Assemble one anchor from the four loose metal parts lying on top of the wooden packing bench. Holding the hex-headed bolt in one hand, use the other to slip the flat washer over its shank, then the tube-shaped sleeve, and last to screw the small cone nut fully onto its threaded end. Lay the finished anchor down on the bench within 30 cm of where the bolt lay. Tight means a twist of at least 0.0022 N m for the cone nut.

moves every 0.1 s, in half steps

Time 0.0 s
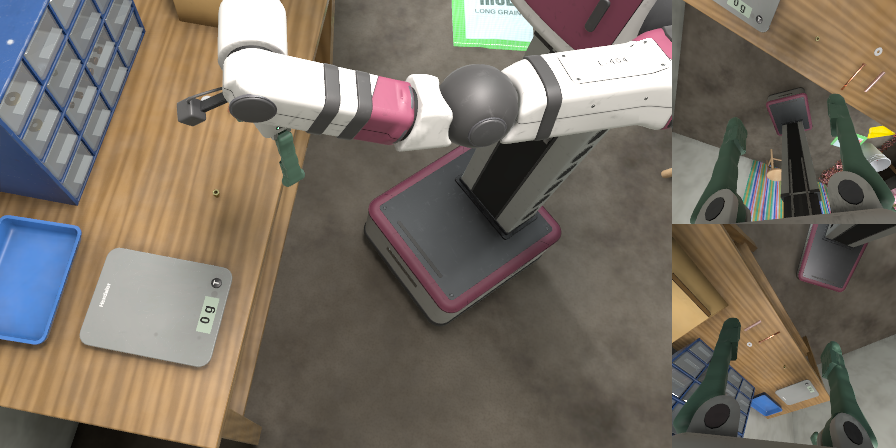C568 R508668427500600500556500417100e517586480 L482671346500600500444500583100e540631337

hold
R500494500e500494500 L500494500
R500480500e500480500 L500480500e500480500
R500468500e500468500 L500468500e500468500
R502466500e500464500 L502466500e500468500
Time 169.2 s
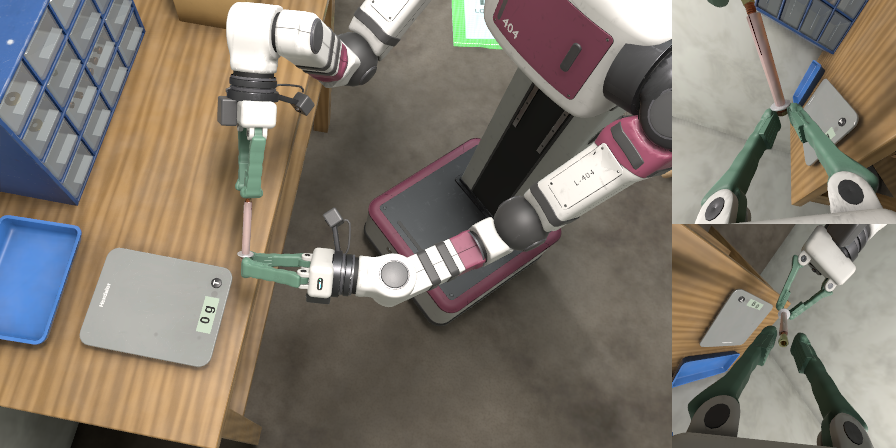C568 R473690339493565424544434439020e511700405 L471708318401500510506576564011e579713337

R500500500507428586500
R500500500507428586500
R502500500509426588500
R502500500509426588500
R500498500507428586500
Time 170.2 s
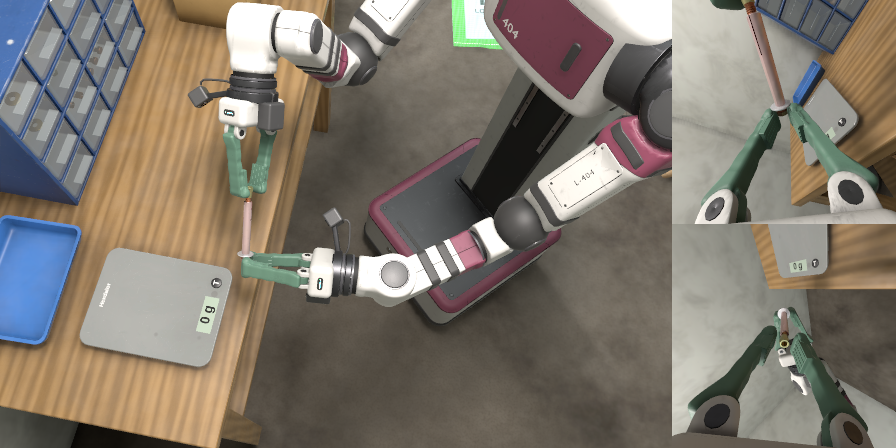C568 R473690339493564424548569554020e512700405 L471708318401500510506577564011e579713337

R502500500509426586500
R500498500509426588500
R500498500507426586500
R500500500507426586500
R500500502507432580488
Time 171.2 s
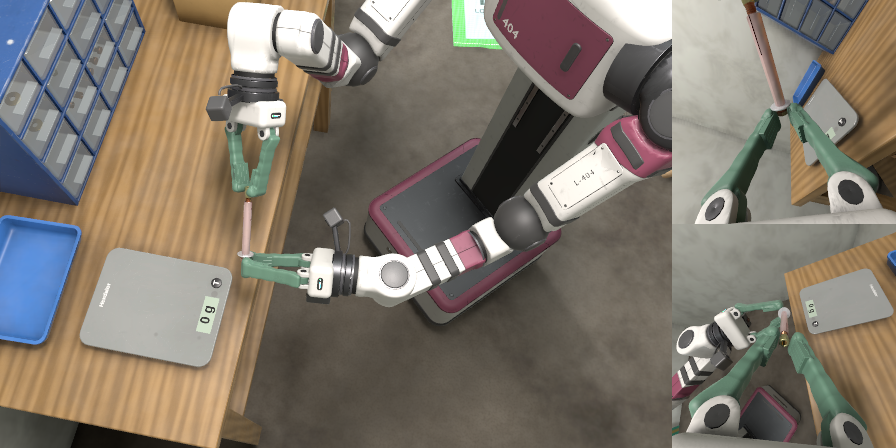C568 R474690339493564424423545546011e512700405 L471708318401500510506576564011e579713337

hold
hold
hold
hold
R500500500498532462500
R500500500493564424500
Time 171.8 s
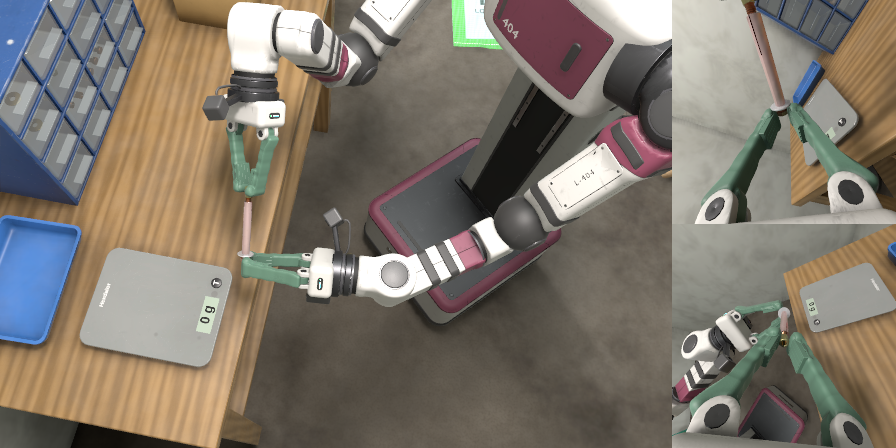C568 R474690339493565424434554552010e512700405 L471708318400500510506576564011e579713337

R500500500491572414500
R500500500491574412500
R500498500493576412500
R500498500493576412500
R502500500491574412500
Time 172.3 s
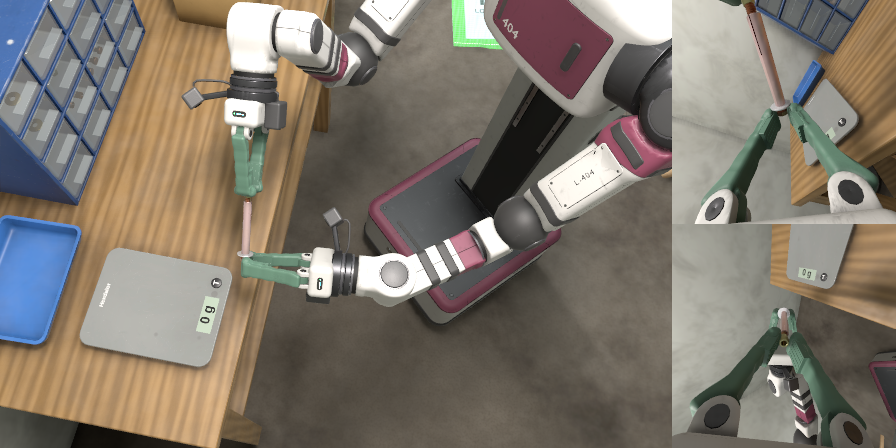C568 R473690339493565424538572558010e512700405 L471708318400500510506576564011e579713337

R500500500491574412500
R500500500491574412500
R500500500491574412500
R500500500493574412500
R500500500493574410500
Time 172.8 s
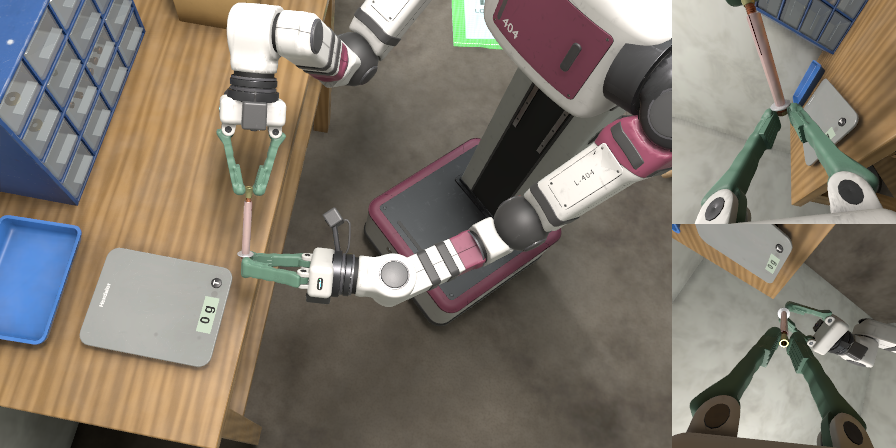C568 R473690339493564424599510499010e512700405 L471708318400500510507577564011e579713337

R500500500491576412500
R500500500491576412500
R502500500493574412500
R500500500493574412500
R500500500491574412500
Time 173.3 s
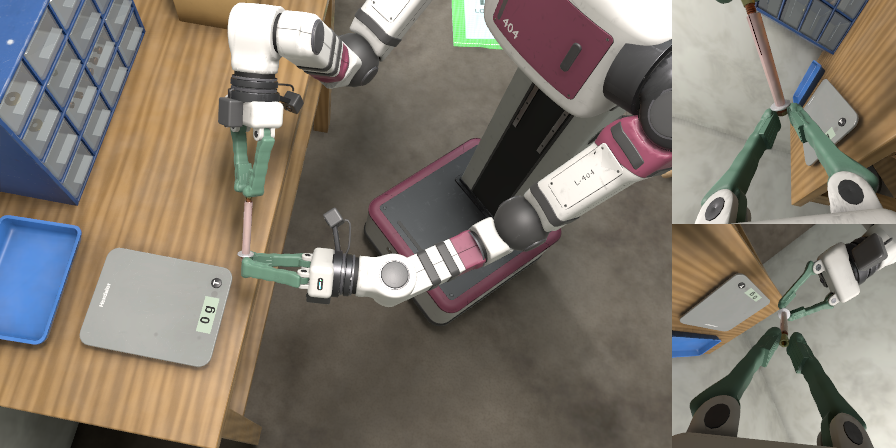C568 R473690339492564424550436441010e512700405 L471708318401500510507576564011e579713337

R500500500491574412500
R500500500491574410500
R500500500491576410500
R500500500493576412500
R502500500493572414500
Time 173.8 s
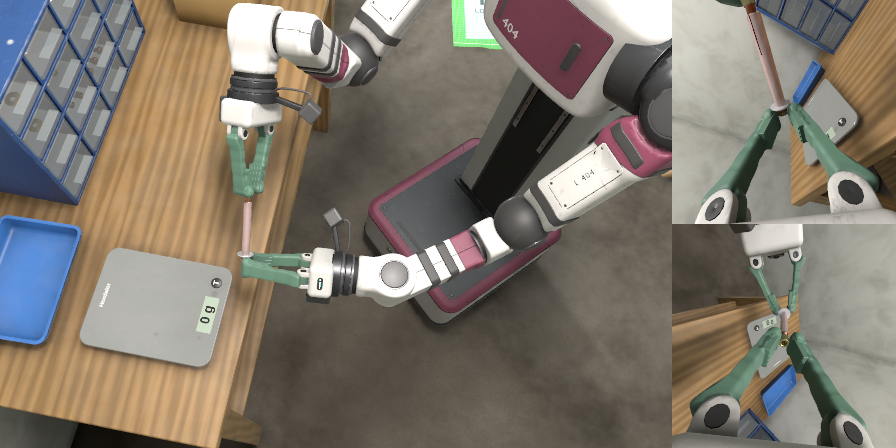C568 R473691339492565424444434450010e512700405 L471708318400500510506576564011e579713337

R502500500493562426500
R500500500493550440500
R500500500496532462500
R500500500498514484510
R502498500500504496500
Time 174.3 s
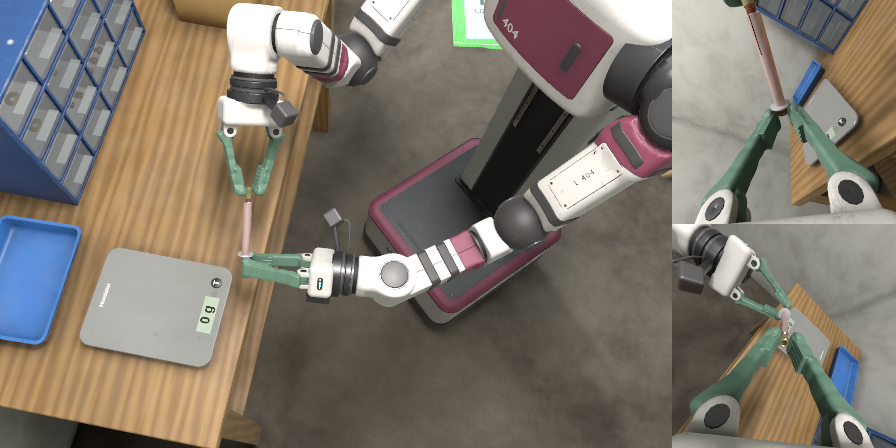C568 R473691339493564424407469482010e512700405 L471708318400500510506576564011e579713337

hold
R500500500500500500500
hold
R500500500
R500498500500496506500
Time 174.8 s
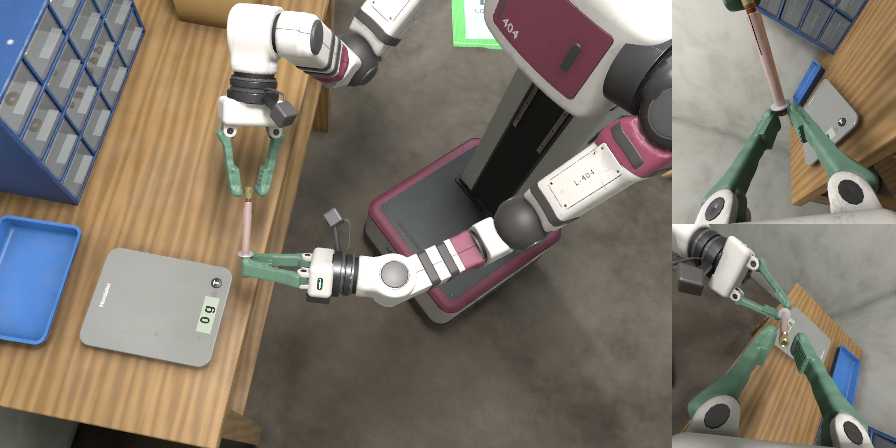C568 R473691338493564424406469483020e512700405 L471708318401500510506577564011e579713337

R500498500504470538500
R502500500507440570500
R502500500507428584500
R500500500509428586500
R500500500509428586500
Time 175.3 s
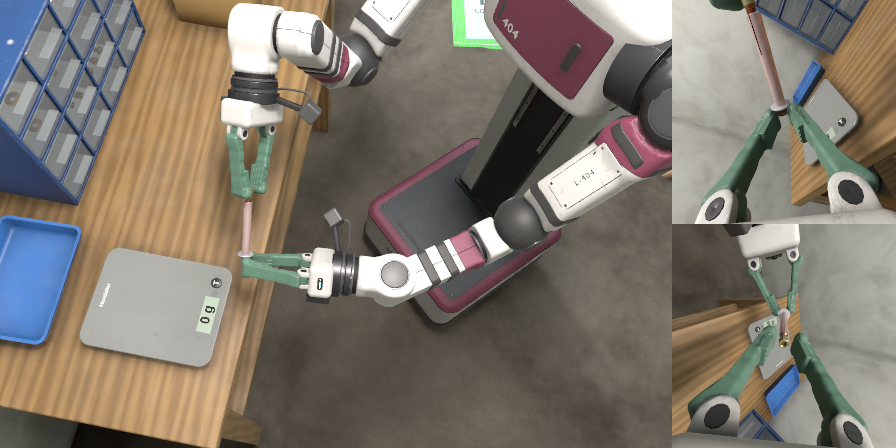C568 R474691338492564424460428443020e512700405 L471708318401500510506577564011e579713337

R500500500509428586500
R500500502507426586500
R500498500507426586500
R500498500509428588500
R502500500509428588500
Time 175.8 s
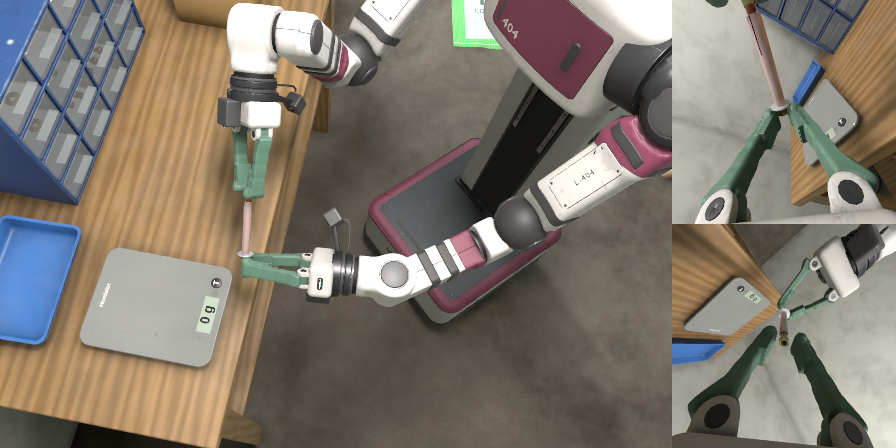C568 R473691338492564424562443446020e512700405 L471708318401500510507577564011e579713337

R502500500509426586500
R500500500509426586500
R498500500507428586500
R500500500507428586500
R502498502509426586500
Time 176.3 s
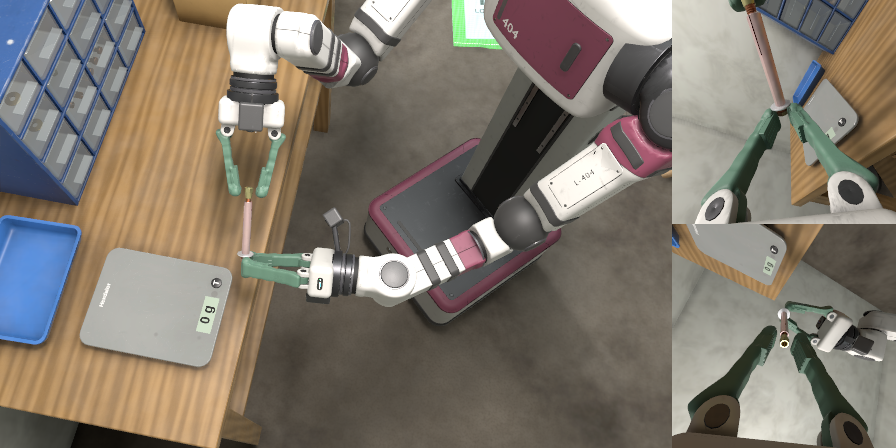C568 R473691338493564424598519507020e512700405 L471708318401500510507577564011e579713337

R502498500509426588500
R500500500507428586500
R500500500507428586500
R500500500507426588500
R502500500509426586500
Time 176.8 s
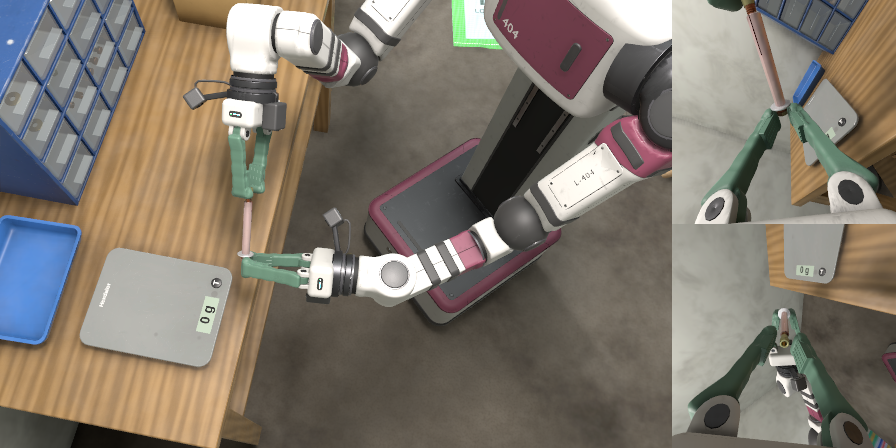C568 R473691338493564424528575560020e512700405 L471708318401500510506577564011e579713337

R500500500509428586500
R500498500507428586500
R500500500507428586500
R500500502507432582488
R502500502505458550500
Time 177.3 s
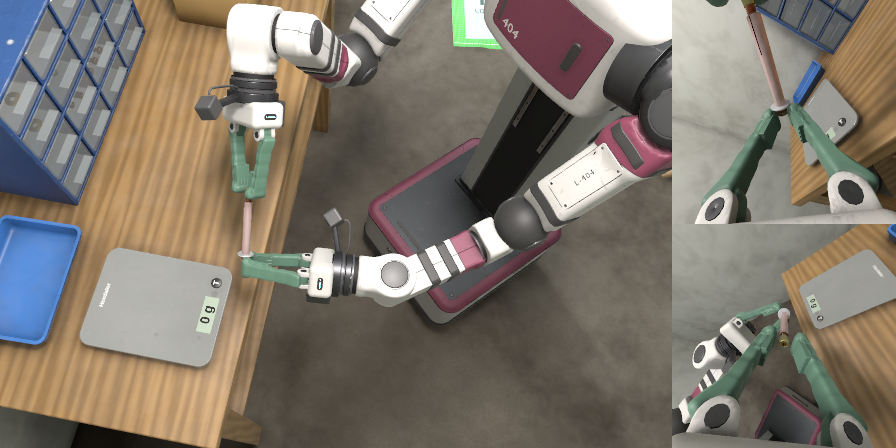C568 R473691338493564424430551550020e512700405 L471708318401500510506577564011e579713337

R502500500502486516500
hold
hold
R500498500500500500500
hold
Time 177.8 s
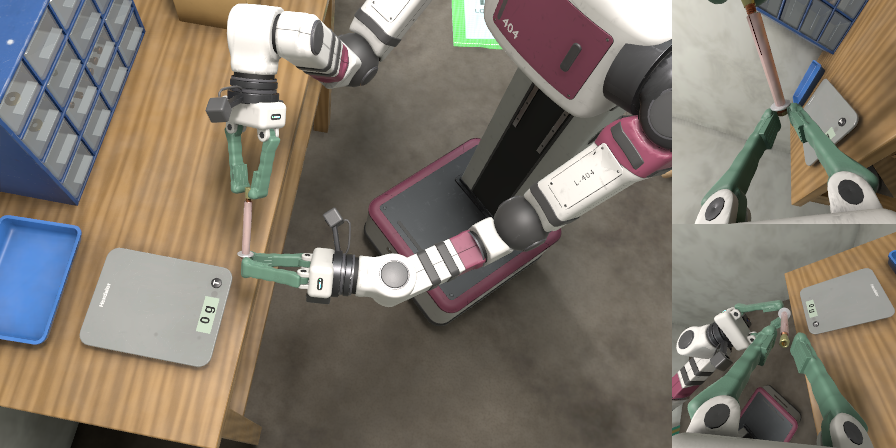C568 R474691338493564424423545546018e512700405 L471708318401500510506577564011e579713337

hold
hold
hold
R500500502500500500497
hold
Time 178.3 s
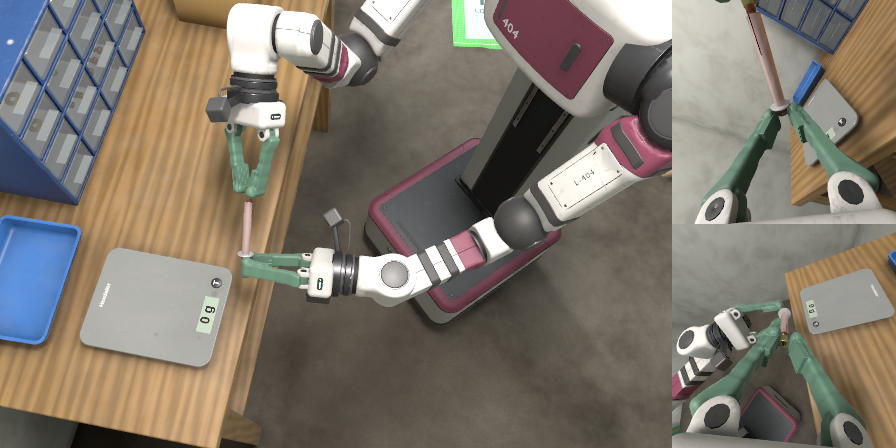C568 R474691338493564424423545545010e512700405 L471708318401500510507577564011e579713337

hold
R500500500498532462500
R500500500493564424500
R500500500493574414500
R500500500493574412500
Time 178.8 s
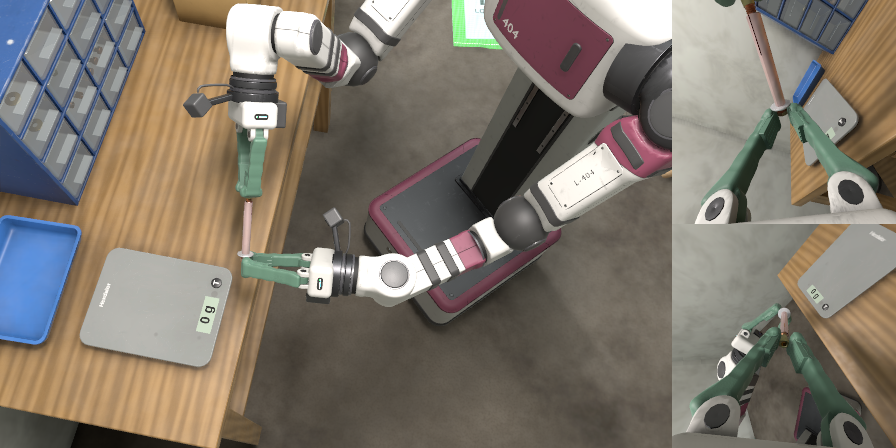C568 R473691338493565424472572564010e512700405 L471708318400500510507577564011e579713337

R502498500493576412500
R502500500493576412500
R500500500491574412500
R500500500493574412500
R500500502493576412500
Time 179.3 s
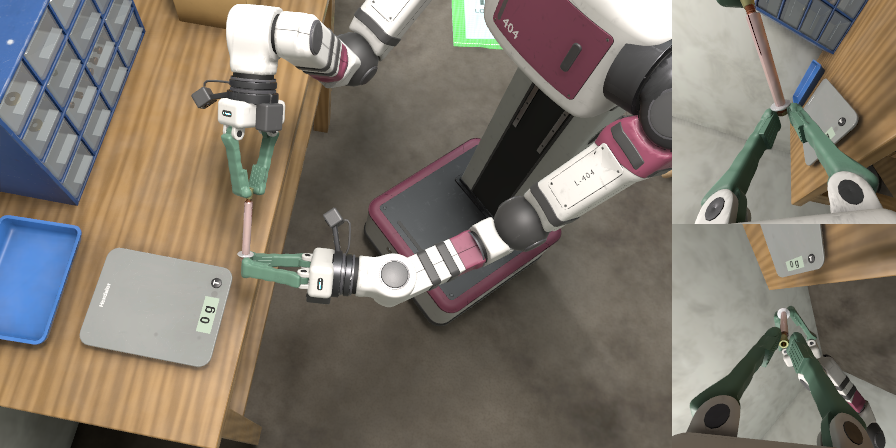C568 R473691338493565424574554540010e512700405 L471708318400500510507576564011e579713337

R500498500493576412500
R500500500493574412500
R500500500493574412500
R500500500491574412500
R500498500491576412500
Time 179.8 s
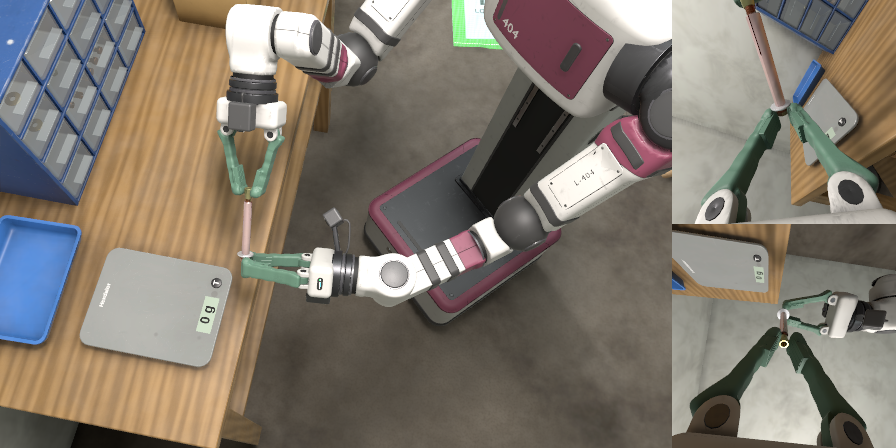C568 R473691338493564424593476472010e512700405 L471708318400500510506576564011e579713337

R500498500493576412500
R502498500493574412500
R500500500491574412500
R500500500491574412500
R500500500493574412500
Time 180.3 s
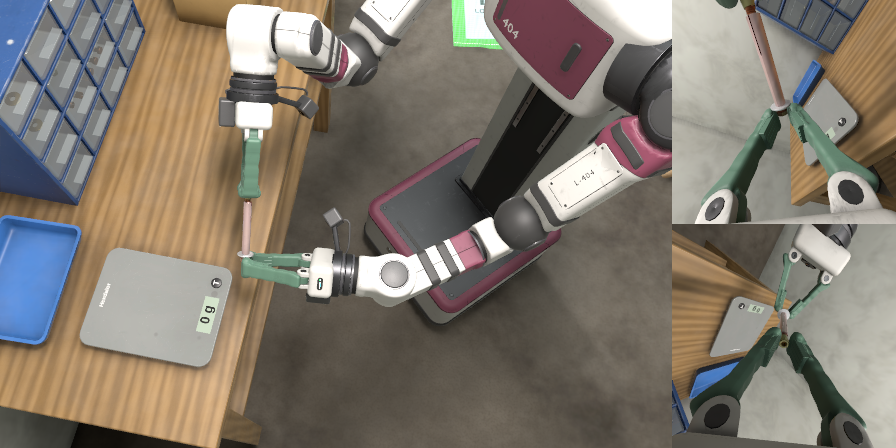C568 R473691338493564424508424436010e512700405 L471708318400500510506576564011e579713337

R500500500493574412500
R500500500493576412500
R500500502493574414500
R502500502493564424500
R500500502493550440500
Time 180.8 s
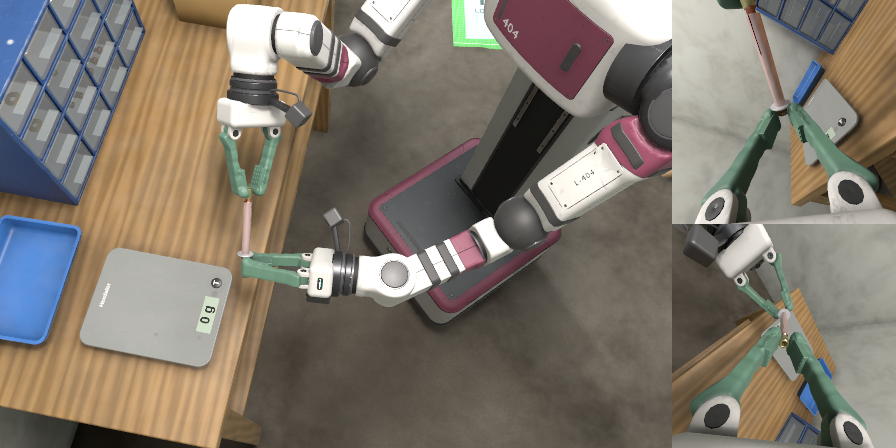C568 R473691338493564424417454469010e512700405 L471708318401500510507577564011e579713337

R500500500496532464500
R500500500500514484510
R502500500500504494500
hold
hold
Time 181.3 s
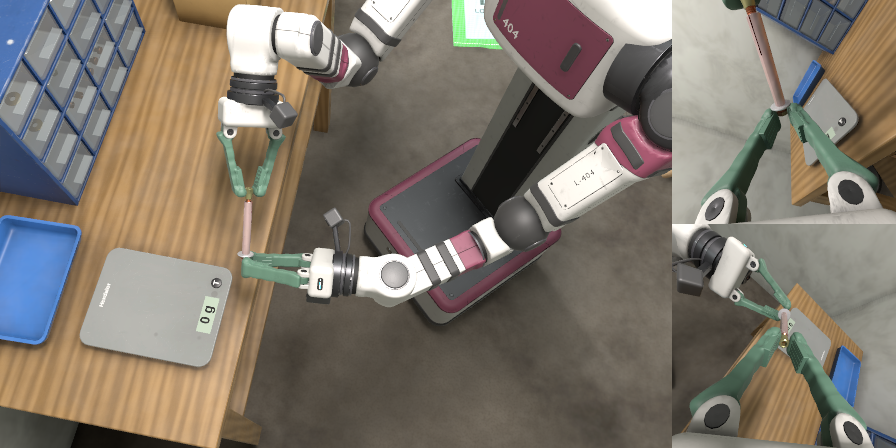C568 R474691338493564424406470483012e512700405 L471708318401500510506577564011e579713337

hold
R500498500
R500498500500494506500
R500500500504470536500
R500500500507442570500
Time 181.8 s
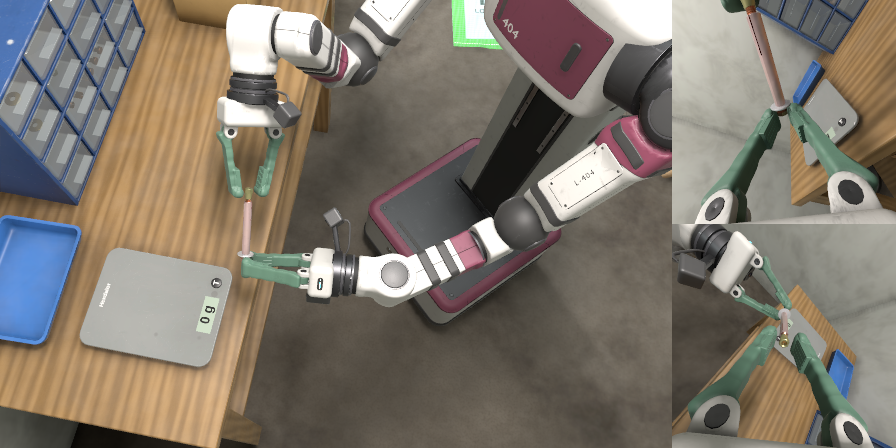C568 R473691338493564424413459473020e512700405 L471708318401500510506577564011e579713337

R502498500507428584500
R500500502507426586500
R500500500507428586500
R500500500507428586500
R502500500509426588500
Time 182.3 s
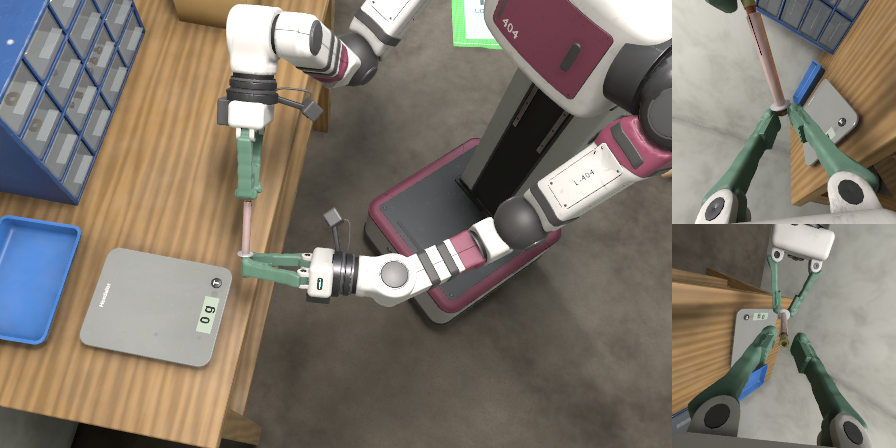C568 R473691338493564423501423436020e512700405 L471708318401500510506577564011e579713337

R500500500509426588500
R500498500507428586500
R500498500507428586500
R500500500509426586500
R502500500509426586500
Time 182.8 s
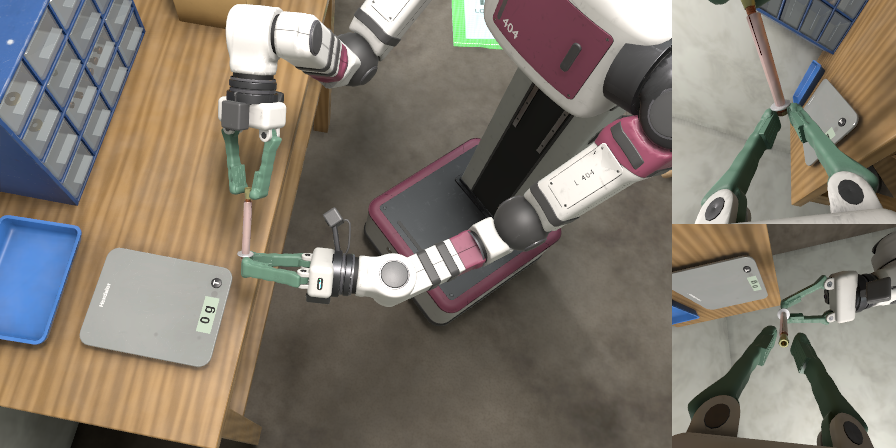C568 R473691338494565424589470467020e512700405 L471708318401500510506577564011e579713337

R502500500507428586500
R500500502507428586500
R500500502507426586500
R500498500507426586500
R500500500507428586500
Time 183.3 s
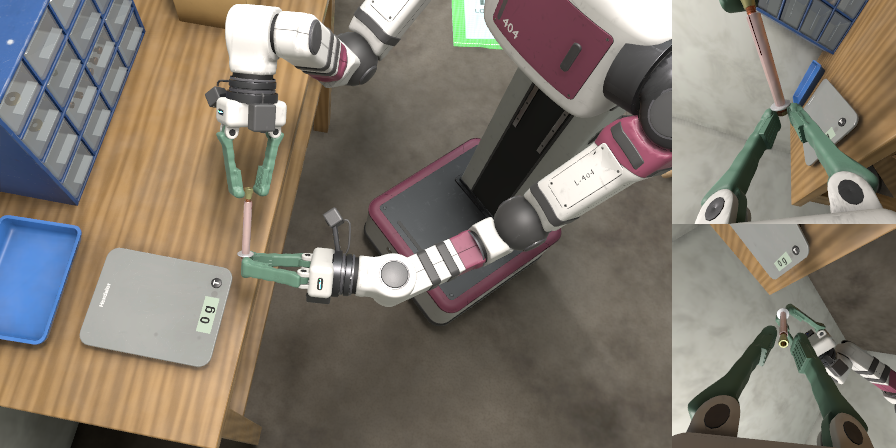C568 R473691338494564424581548534020e511700405 L471708318401500510506577564011e579713337

R500500500507428588500
R502500500509428588500
R502498500509428586500
R500498500507426586500
R500500500507426586500
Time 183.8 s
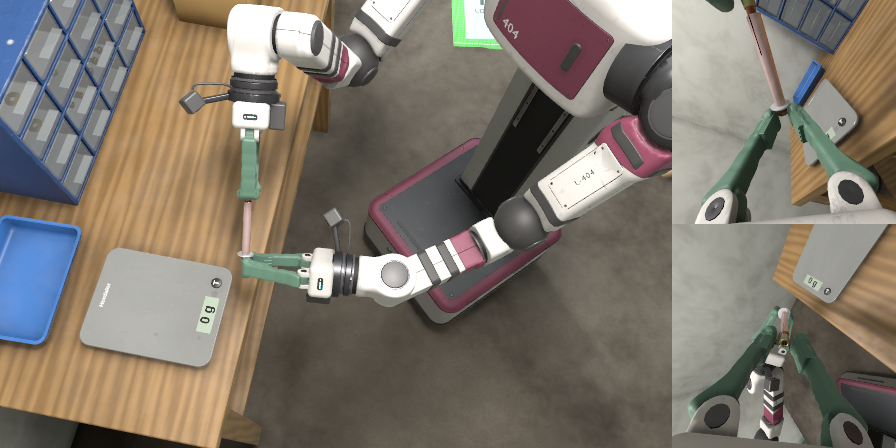C568 R474691338493565424485575565020e512700405 L471708318401500510506576564011e579713337

R500502502507428586500
R500500500507432580488
R500498500505458550500
R500498500502486518500
hold
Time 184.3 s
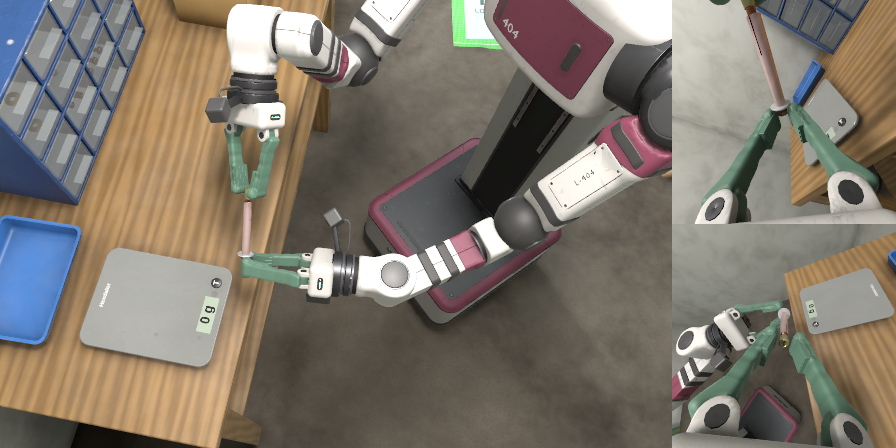C568 R473691338493565424423545546014e512700405 L471708318401500510506577564011e579713337

hold
hold
hold
hold
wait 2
R500500500496532462500
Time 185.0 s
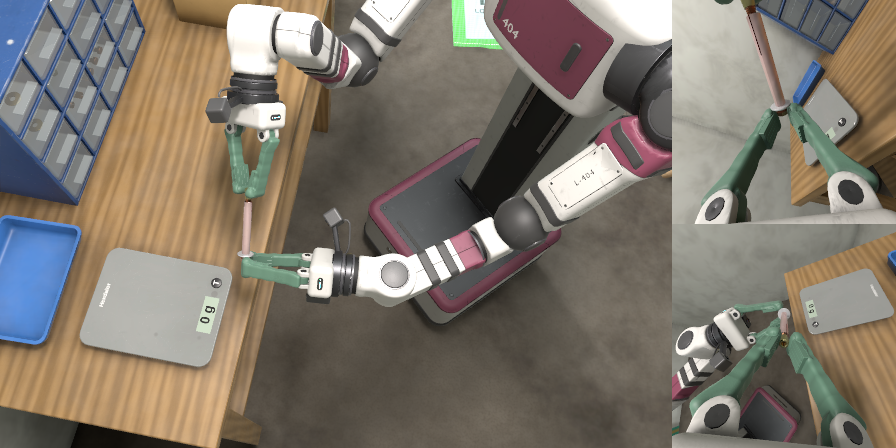C568 R473691338493565424427549548010e512700404 L471708318401500510506576564011e579713337

R500500500493564424500
R500500500491574414500
R502500500491574412500
R502500500491574412500
R500500500493576412500
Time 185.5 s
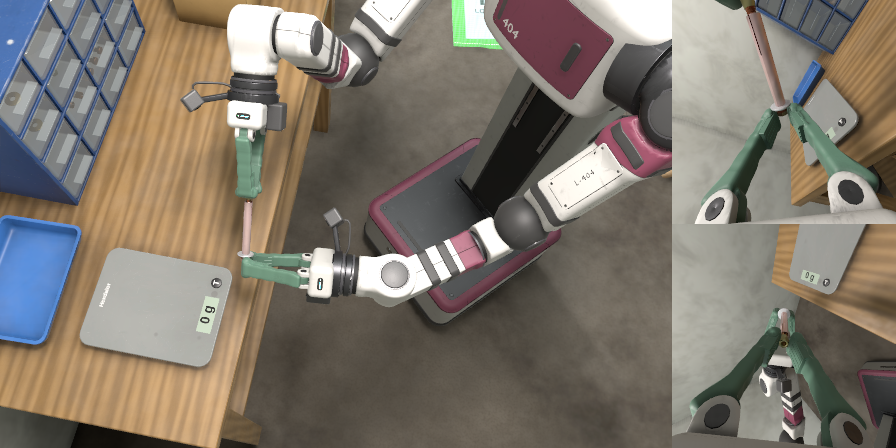C568 R473691338493564424527575560010e512700405 L471708318401500510507576564011e579713337

R500500500493576412500
R500500500491574412500
R500500500491574412500
R500500500493576412500
R500498500493576412500
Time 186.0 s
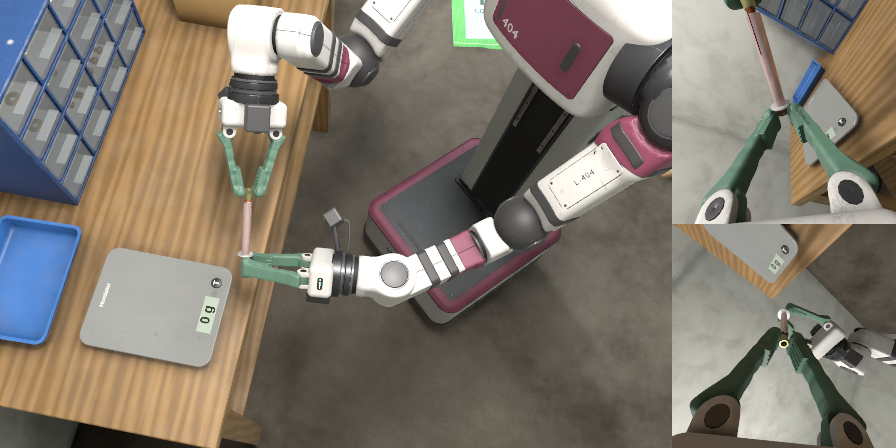C568 R473691338492565424598518506010e512700404 L471708318400500510506576564011e579713337

R500500500491574412500
R500500500491574412500
R500500500491576412500
R500500500491576412500
R502500500491574412500
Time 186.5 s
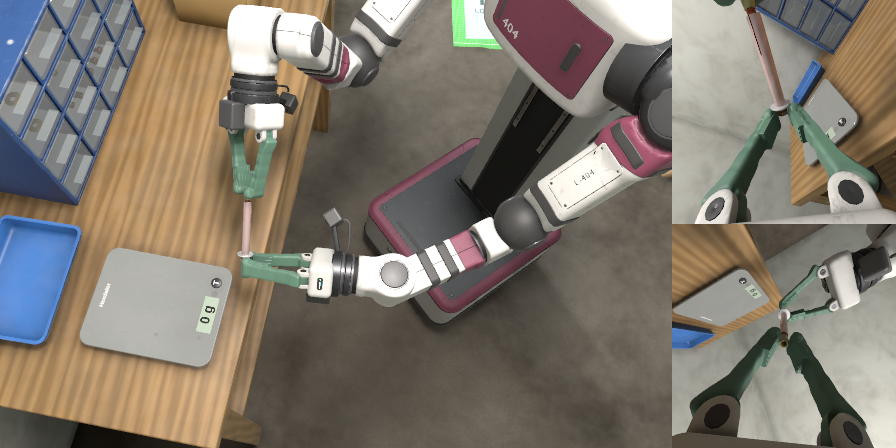C568 R473691338492564424559441444010e512700404 L471708318400500510506576564011e579713337

R500500500493574412500
R500500500493574412500
R500500500491576412500
R500500500491576412500
R500500500491574412500
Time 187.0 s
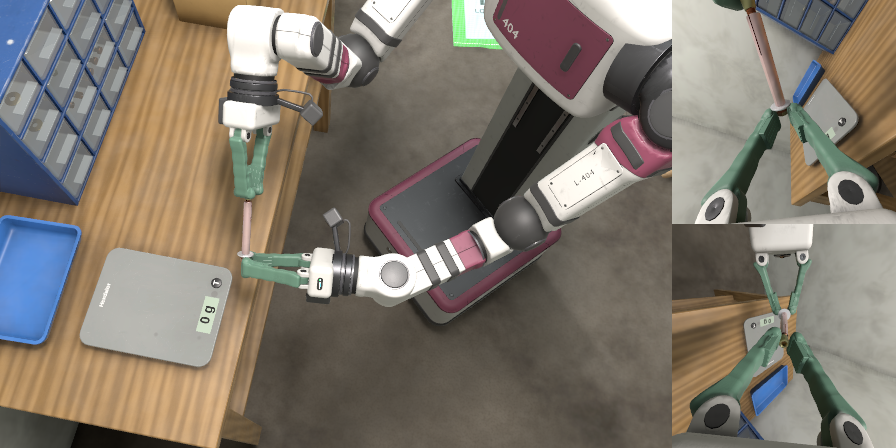C568 R473691338493565424454430445010e512700404 L471708318400500510506577564011e579713337

R500500500491572414500
R500500500493564424500
R500500500495550440500
R502500500498532464500
R502500500498514484510
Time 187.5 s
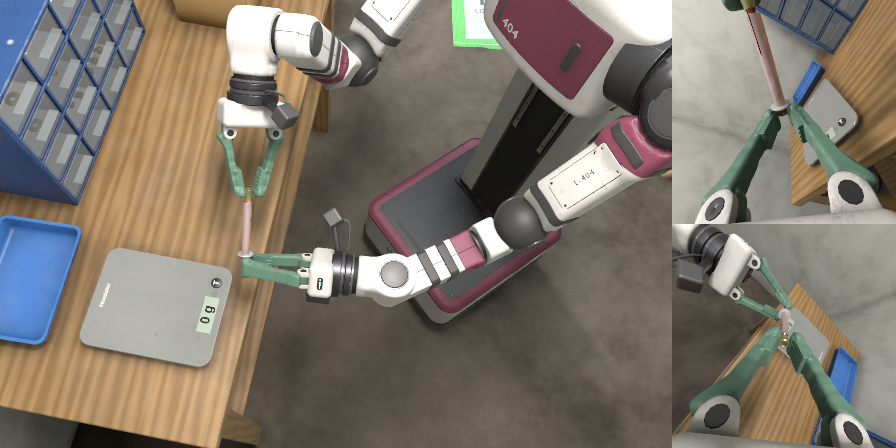C568 R473691338493565424407468482010e512700404 L471708318401500510506577564011e579713337

R500500500500504494500
hold
hold
hold
hold
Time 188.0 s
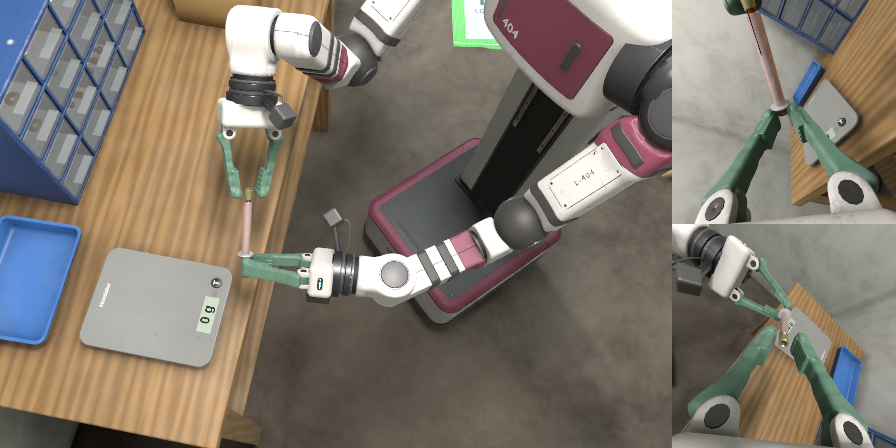C568 R473691338493565424406470482020e512700405 L471708318401500510506576564011e579713337

R502498500500496506500
R502500500502470538500
R500500502507440570500
R500498502509428584500
R500500500507428586500
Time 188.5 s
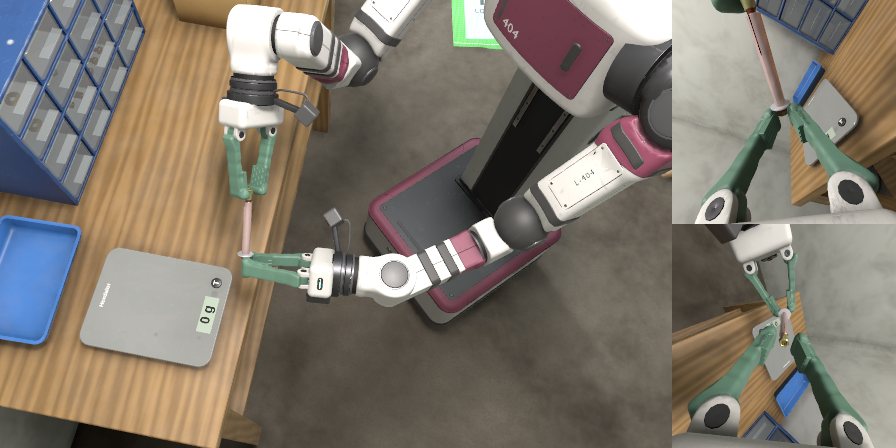C568 R473691338493565424450432447020e512700404 L471708318401500510506577564011e579713337

R500500500507428586500
R500500500509426586500
R500498500509426586500
R500498500509426586500
R502500500509428586500
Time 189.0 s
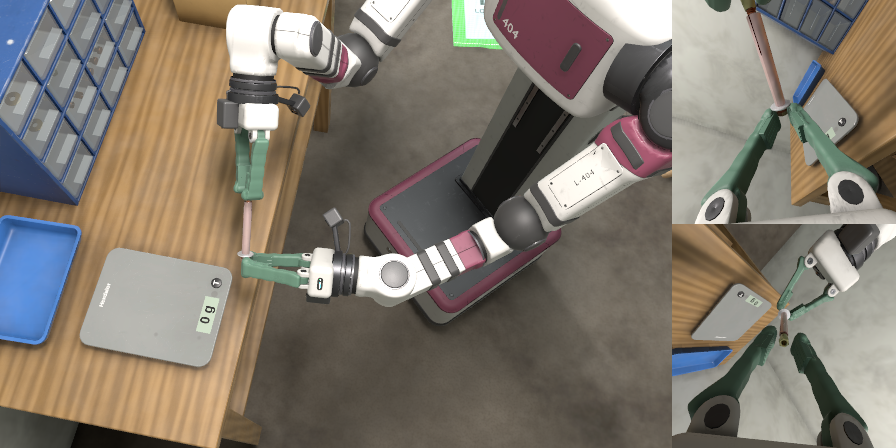C568 R473691338493565424553438442020e512700404 L471708318401500510506577564011e579713337

R502500500507428586500
R500500500507426586500
R500500500509426586500
R500500500509428586500
R500498500507428586500
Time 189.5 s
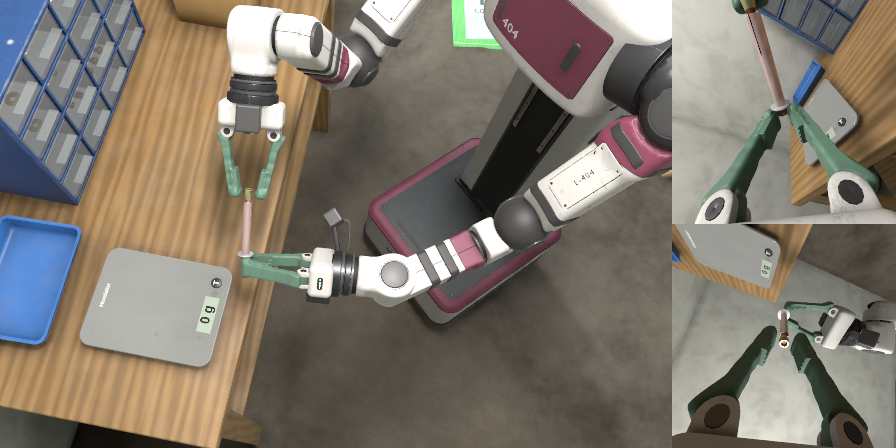C568 R473691338493565424599511499020e512700404 L471708318401500510506577564011e579713337

R502498500507426588500
R500500502509426588500
R500500502509426586500
R500500500509428586500
R500500500507428586500
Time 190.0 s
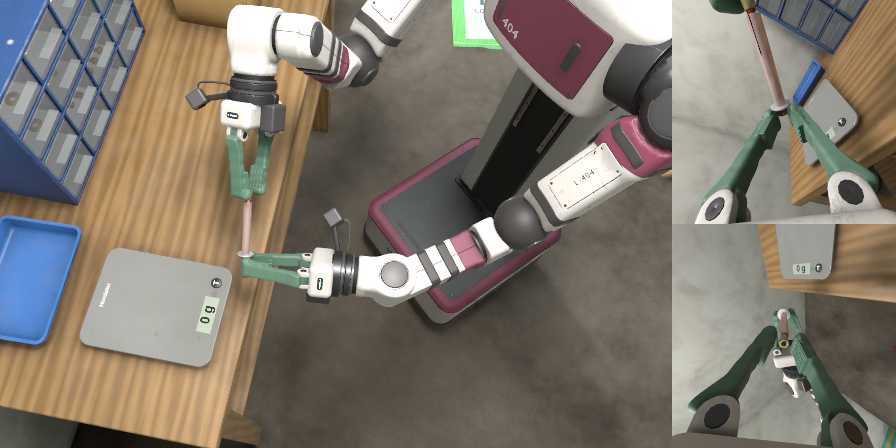C568 R473691338492565424539572557020e512700404 L471708318401500510506577564011e579713337

R502500500507426586500
R502500500509426586500
R500498500509428586500
R500498500507428586500
R500500500507432580488
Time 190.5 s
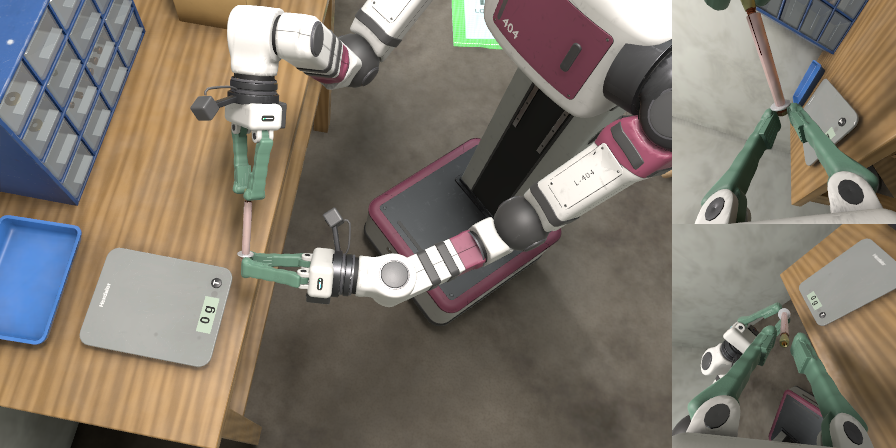C568 R473691338493564424437556554020e512700404 L471708318401500510506576564011e579713337

R500500500505458550500
R500500500502486518500
hold
hold
hold
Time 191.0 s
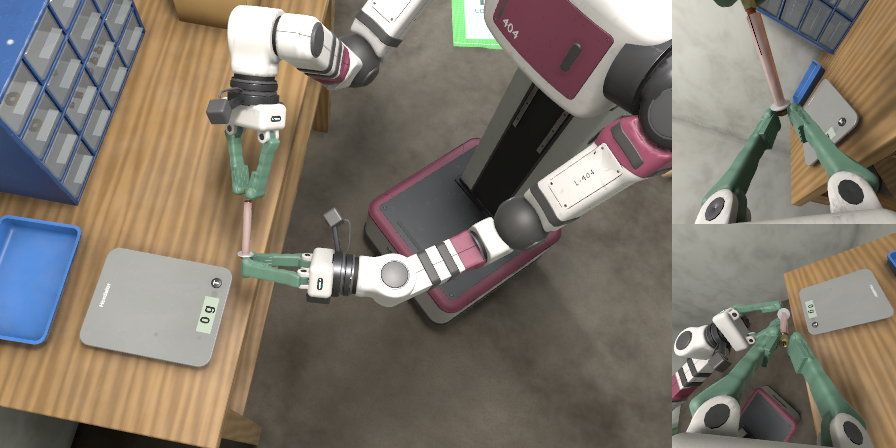C568 R473691338492565424423545546010e512700404 L471708318401500510506577564011e579713337

hold
R502498500500500498497
hold
hold
R500500502
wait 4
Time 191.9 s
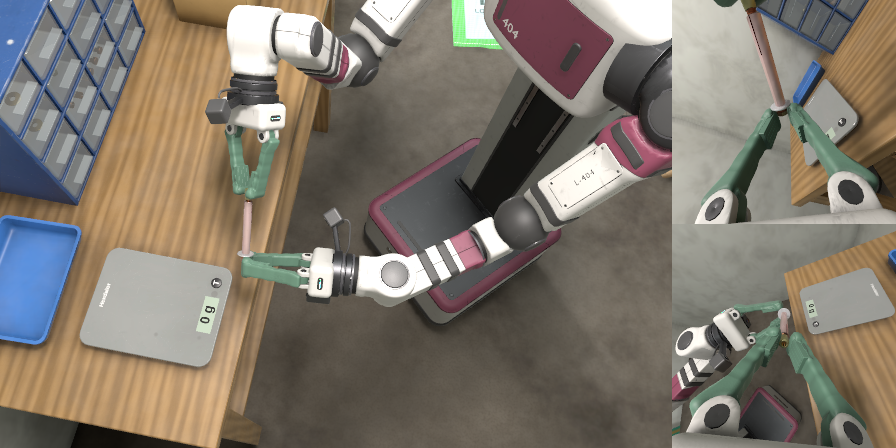C568 R473691338493565424424546546010e512700404 L471708318401500510507577564011e579713337

R500500500496530464500
R500500500493564426500
R500498500493574412500
R500498500491574412500
R500500500491576412500
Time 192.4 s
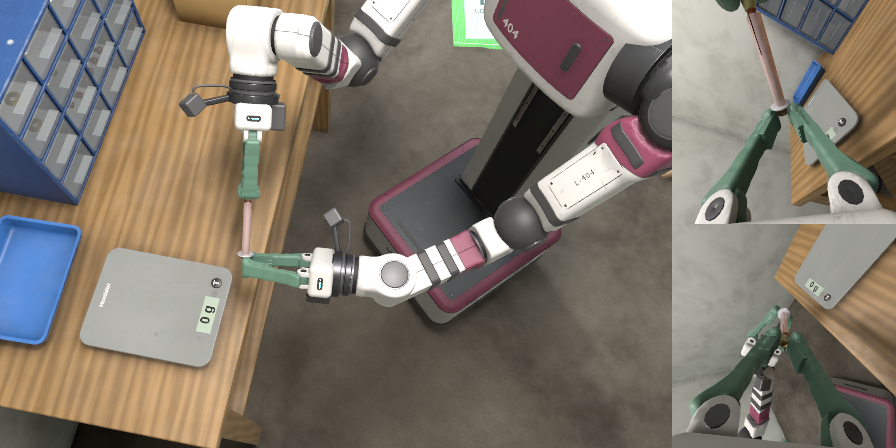C568 R473691338493564424494576565010e512700405 L471708318400500510506576564011e579713337

R502500502491576412500
R502498500493574412500
R500498500493574412500
R500500500491576412500
R500500502491576412500
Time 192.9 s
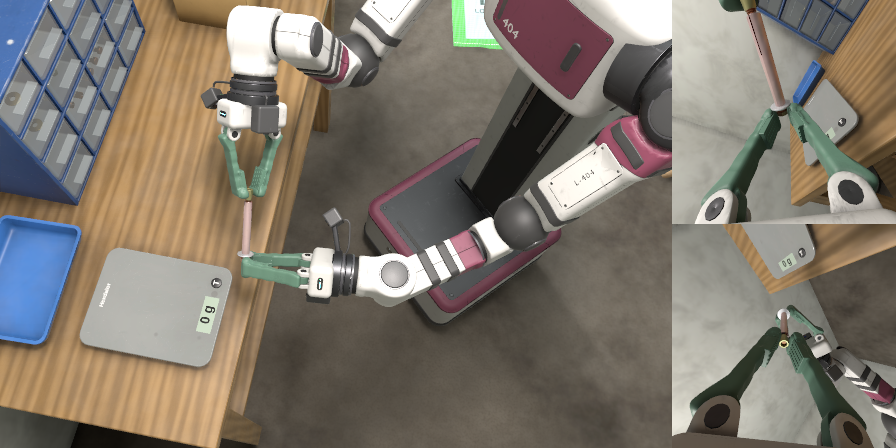C568 R473691338493564424587542527010e512700404 L471708318401500510506576564011e579713337

R500500502493574412500
R500498500493574412500
R500498500493574412500
R500500500491576412500
R500500500491576412500
